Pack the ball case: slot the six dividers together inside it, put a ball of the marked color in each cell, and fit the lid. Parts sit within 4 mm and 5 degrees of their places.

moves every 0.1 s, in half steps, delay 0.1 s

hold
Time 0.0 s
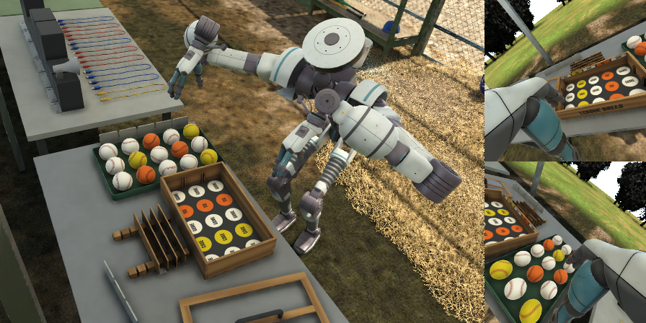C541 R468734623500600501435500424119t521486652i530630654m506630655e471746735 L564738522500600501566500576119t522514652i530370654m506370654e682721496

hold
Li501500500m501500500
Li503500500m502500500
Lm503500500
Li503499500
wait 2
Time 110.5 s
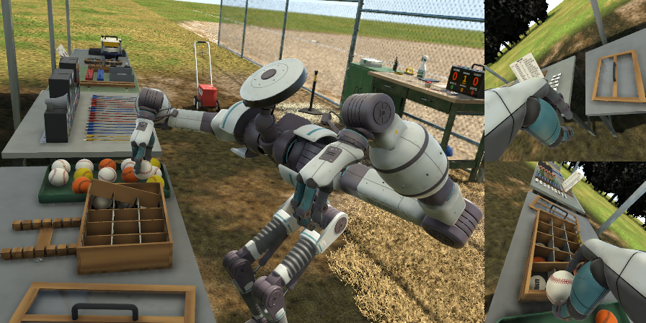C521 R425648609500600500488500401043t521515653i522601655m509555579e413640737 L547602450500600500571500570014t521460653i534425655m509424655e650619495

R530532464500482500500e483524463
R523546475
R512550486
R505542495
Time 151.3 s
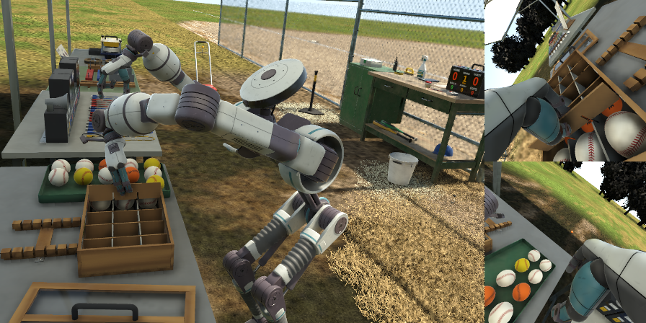C521 R373603689500600500412500453050t521509653i521606655m509554593e452614778 L413659583533595500467512594000t519452652i535435655m509433654e475574550

L501510502e497510495
L502508500e497510495
L500510500e497510497
L500512500e496508499
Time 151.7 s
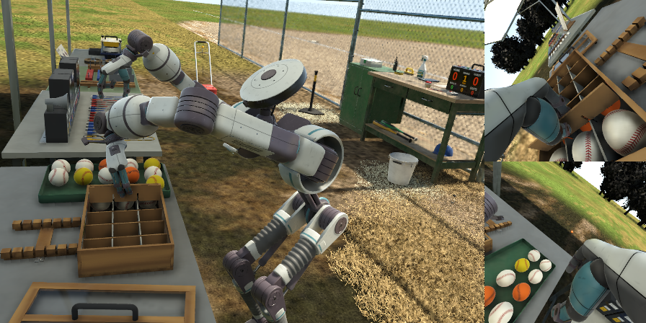C521 R373603689500600500412500453050t521509653i521606655m509554593e452614778 L413662583532595499467512594000t519452652i535435655m509433654e474576549

L500512500e497510497
L500512500e497512495
L500510500e497510497
L500506500e498504500
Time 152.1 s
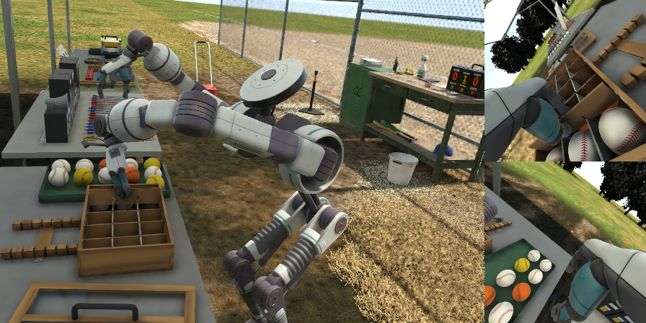C521 R373603689500600500412500453050t521509653i521606655m509554593e452614778 L413664583532595499467512594000t519452652i535435655m509433654e473578548

L500504500e498504500
hold
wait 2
Lt503488496i498506497m500506497
Lt501500500i500501500m500501500
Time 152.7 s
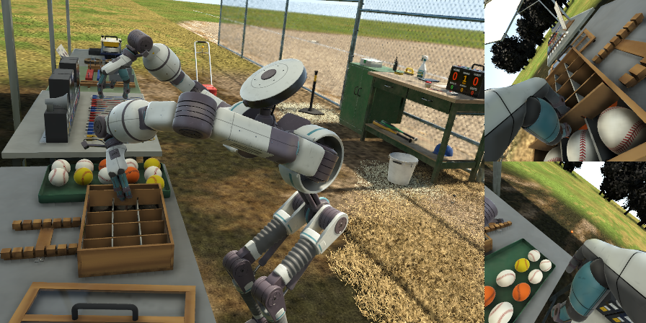C521 R373603689500600500412500453050t521509653i521606655m509554593e452614778 L413665583532595499467512594000t519452652i535435655m509433654e473579548

Lt500501500i500499500m500499500
hold
Lt500500499i500499500m500499500
Li500499500m500499500
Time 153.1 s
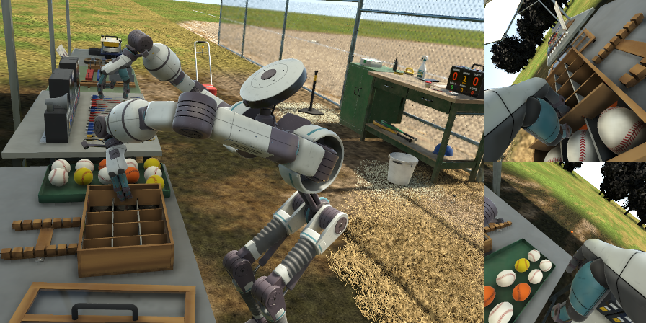C521 R373603689500600500412500453050t521509653i521606655m509554593e452614778 L413665583532595499467512594002t519455653i535433655m509431655e473579548

Lt500504500i500495500m500495500
Lt501507501i499491500m500494500
Li499492500
Lt502503501i499496500
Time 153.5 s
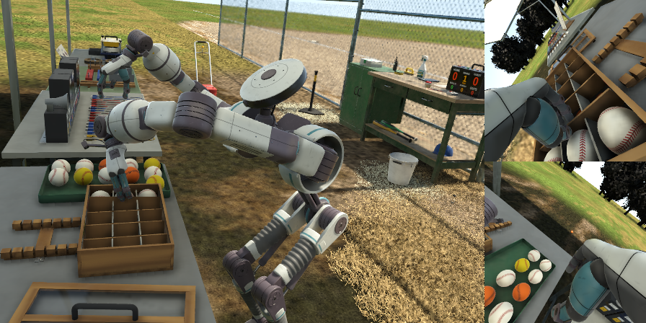C521 R373603689500600500412500453050t521509653i521606655m509554593e452614778 L413665583532595499467512594011t520458652i534427655m509426655e473579548

hold
Lt502502501
Lt502503501
hold
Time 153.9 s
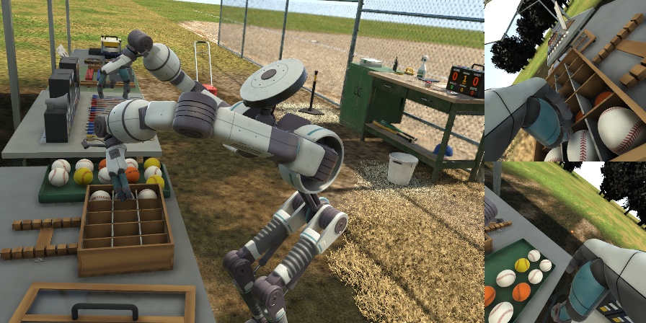C521 R373603689500600500412500453050t521509653i521606655m509554593e452614778 L413664583531595499467512594013t521459653i534425655m509425655e473579548

Lt501504501
L500488502
L500464502t501504501e509466515
L500442498e515446520
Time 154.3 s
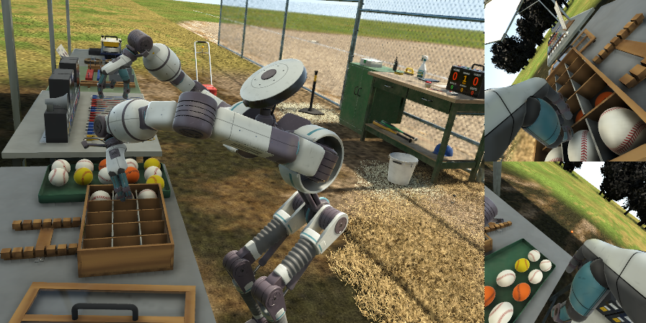C521 R373603689500600500412500453050t521509653i521606655m509554593e452614778 L413663583532595499467512594016t522461653i534425655m509425655e474576549

L503430495t499498500e523440516
L510434486500502500500e530448497
L517446475501508502500e532462473
L524460463503518505500e540476442
